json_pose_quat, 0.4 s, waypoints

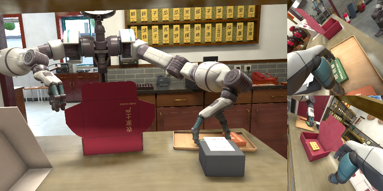R 670 -208 177, 13 8 -99, 86 50 15, 66, tips 21 15 153, 30 101 155, 6 101 155. L 875 423 38, 14 3 -99, 7 100 4, 112, tips 20 9 152, 30 -122 154, 6 -123 154. Base. Camera 1620 2 386, -96 18 -19, 19 98 -4
{"right": {"position": [0.670, -0.208, 0.177], "rotation": [0.037, 0.498, 0.864, 0.065], "gripper": 0.066, "thumb": [0.021, 0.015, 0.153], "index": [0.030, 0.101, 0.155], "middle": [0.006, 0.101, 0.155]}, "left": {"position": [0.875, 0.423, 0.038], "rotation": [0.069, 0.039, 0.997, 0.019], "gripper": 0.112, "thumb": [0.020, 0.009, 0.152], "index": [0.030, -0.122, 0.154], "middle": [0.006, -0.123, 0.154]}, "base": [0.000, 0.000, 0.000]}

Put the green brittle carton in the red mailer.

{"right": {"position": [0.672, -0.207, 0.177], "rotation": [0.035, 0.498, 0.864, 0.062], "thumb": [0.021, 0.015, 0.154]}, "left": {"position": [0.873, 0.421, 0.036], "rotation": [0.067, 0.044, 0.997, -0.003], "gripper": 0.096, "thumb": [0.023, 0.003, 0.154], "index": [0.030, -0.123, 0.154]}}
